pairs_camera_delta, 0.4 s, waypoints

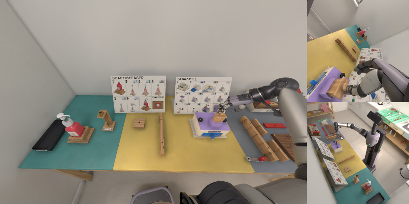R 381 45 523, 1 58 81, -98 -14 12, 40, tips 12 13 104, 20 66 106, 6 66 105, -9 34 56. Base. Head -12 46. Camera 683, 0 -70 -72

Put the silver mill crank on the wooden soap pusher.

position x=-2 y=+0 z=+0 rotation rx=-0.2 ry=-0.1 rz=+0.0 grip=+1 thumb thumb_x=+0 thumb_y=+0 thumb_z=+0 index index_x=+0 index_y=+0 index_z=+0 middle middle_x=+0 middle_y=+0 middle_z=+0 ring ring_x=+0 ring_y=+0 ring_z=+0 | base forward=-1 left=-10 turn_left=-0.3
